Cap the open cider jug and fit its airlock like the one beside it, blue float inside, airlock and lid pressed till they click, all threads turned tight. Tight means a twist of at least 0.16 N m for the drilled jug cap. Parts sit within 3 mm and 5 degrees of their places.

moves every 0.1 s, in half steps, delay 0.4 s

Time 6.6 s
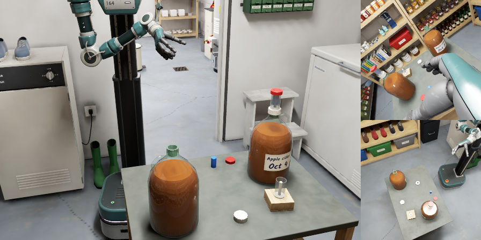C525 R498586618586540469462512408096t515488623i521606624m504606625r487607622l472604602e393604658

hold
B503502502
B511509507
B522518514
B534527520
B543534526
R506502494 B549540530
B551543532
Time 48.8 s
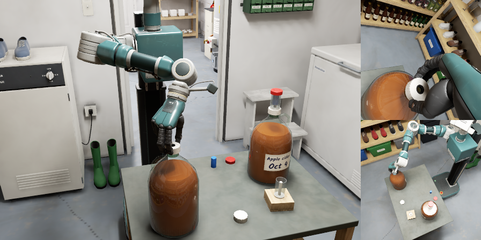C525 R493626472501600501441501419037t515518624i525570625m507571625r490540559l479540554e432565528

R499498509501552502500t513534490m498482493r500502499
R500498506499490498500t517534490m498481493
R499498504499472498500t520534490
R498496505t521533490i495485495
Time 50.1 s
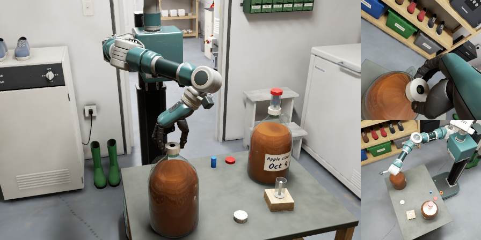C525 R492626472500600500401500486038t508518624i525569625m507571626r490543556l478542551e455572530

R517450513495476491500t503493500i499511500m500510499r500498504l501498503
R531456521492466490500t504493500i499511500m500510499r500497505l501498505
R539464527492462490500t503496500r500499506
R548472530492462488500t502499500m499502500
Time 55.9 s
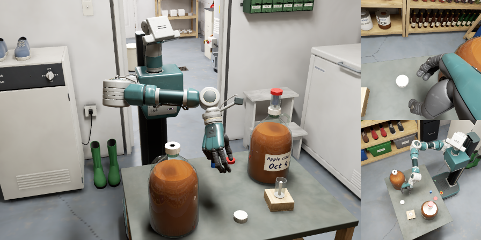C525 R539654493543590498470512405048t515517624i523581625m506581625r490541565l479539559e443605531

R570528499493474473500
R570528499492474471500
R570528499490474472500
R567530498491474474500
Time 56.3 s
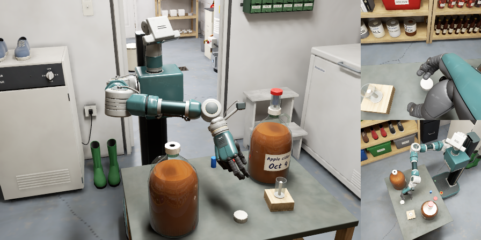C525 R553660493557582502489510401055t515512624i523582626m506582625r490541566l479539560e445613529

R559528499492476477500
R549524500493482481500
R534520501495488487500
R525518504497494492500
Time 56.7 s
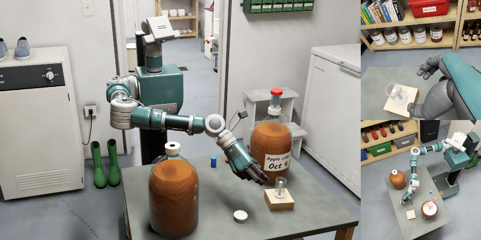C525 R567665492571570510509505401055t515512624i523582626m506582625r490541566l479539560e448623528

R511510502
hold
hold
hold
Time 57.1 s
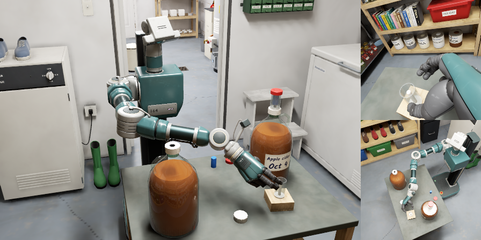C525 R577669492576562517521500402055t515512624i523582626m506582625r490541566l479539560e453632529

hold
R507506502t500503500i500497500m500498500
R514514504t500506500i500495500m500495500e519522506
R521524505e520536510
R521528505t500504500i500495500m500495500
R519526506t500504500i500495500m500495500
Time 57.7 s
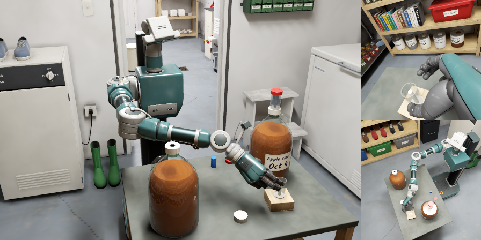C525 R578670493577562517521500402055t515512624i523582626m506582625r490541566l479539560e454634529

R516516505i500495500
R508512506t500503500i500495500m500496500
R503506503502500499500t500503500i500495500m500496500
Rt500503500i500494500m500496500
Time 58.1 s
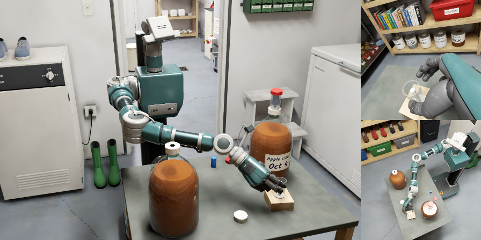C525 R581674493577562517521500402045t515517624i523577626m506577625r490541566l479539560e458639530

R498498501500500500500t500504500i500494500m500496500
R499498503t500499500i500499500m500496500
Rm500496500
Rt500499500m500495500
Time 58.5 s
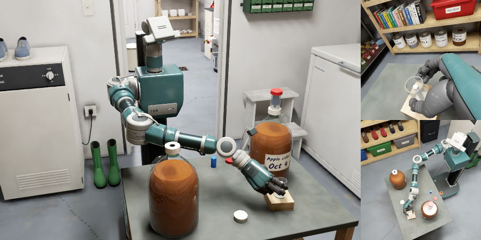C525 R583677494577562517521500402035t515521624i523570626m506572625r490541566l479539560e460640531

Rt500505500i500496499m501500500
Rt500511499i500494499m500499499r500500498l500500498
R501490502t501513498i500493499m500498499r500500497l501500497
R501474502t501512497i499493498m500495498
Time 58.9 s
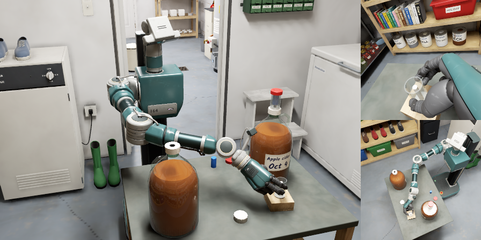C525 R583677493577562517521500402033t515520624i524568626m506567625r490541566l479539560e460640531

R495454504t501512498i499492498m500494498r500500497l501501497
R487442506t501511498r500500497
R465438516500504500500l500500498
R436442530500508500500t502512498r500500497l500500498
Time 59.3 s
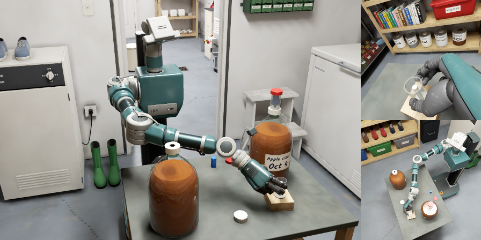C525 R583677493577562517521500402031t515521625i524567626m506567625r490541564l479539558e460640531

R409446538500512500500
R399448537500512500500t502514497i499492498r500501497l500501498
R396452536500512500500t502515497i498491498l500501498
R395454534500512500500t502517497m499494498r499501498
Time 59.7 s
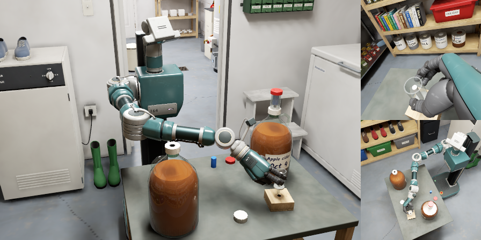C525 R581667495577562516521500402030t515521624i524566626m507566625r490541561l479540555e457634530

R394456530500512500500r499501498l500501498
R393456528500512500500t502516497
R392454525501512502500i499490497r500501499
R393454520501512502500
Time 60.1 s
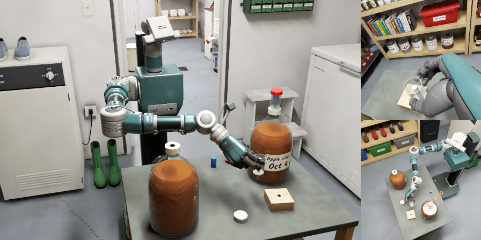C525 R562656501578561509512500401030t515521624i524566626m507566625r490541558l479541553e437629526

R393452514500512500500
R393454509500512500500
R394450505501512502500e406474535
R396450500501512502500e408474540
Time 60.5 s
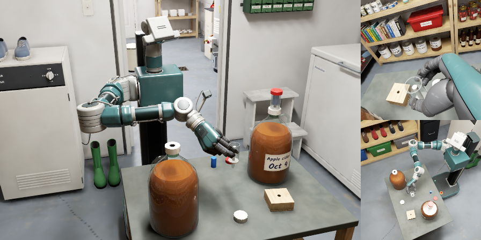C525 R540647506579561502503500400030t515522625i523567626m506566625r490542556l478542551e418625526

R396448494501512502500e410476546
R398446487500514500500e413484549
R401444477500514500500e424488550
R405444469500512500500e433488551
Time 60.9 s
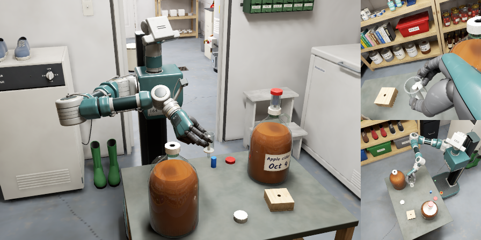C525 R518638507579561495494500400030t515522625i524567626m506566625r490542556l478542551e400620532

R410442459501512502500e444492545
R417438450500512500500e456492538
R428438440500514500500
R440436430500514500500
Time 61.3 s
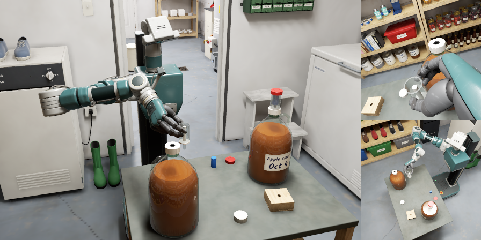C525 R498627504578561488485500401030t515522625i524567626m506566625r490542556l478542551e383616541

R456442426501512502500
R476448430500510500500
R496458444
R510468463
